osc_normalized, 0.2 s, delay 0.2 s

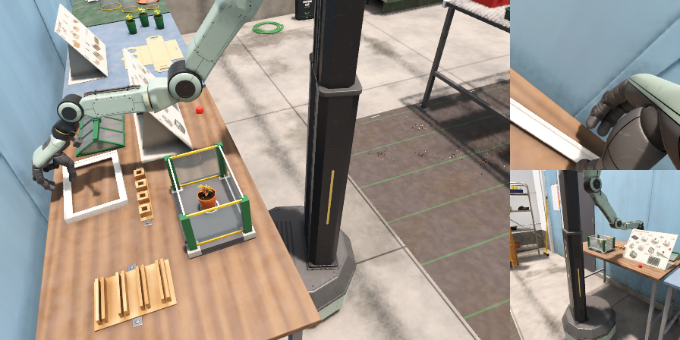R 773 163 64, 0 0 -100, 93 38 0, 44, tips 19 24 148, 31 87 150, 8 88 150, -13 48 80. Base. Camera 99 1037 857, 3 -74 -67, -100 1 -6

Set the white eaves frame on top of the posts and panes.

[-0.002, -0.010, -0.050, 0.000, 0.000, 0.000, 0.23, 0.000, 0.000, 0.000, 0.000, 0.000, 0.000, 0.000, 0.000, 0.000, 0.000, 0.000, 0.000, 0.000, 0.000, 0.000]
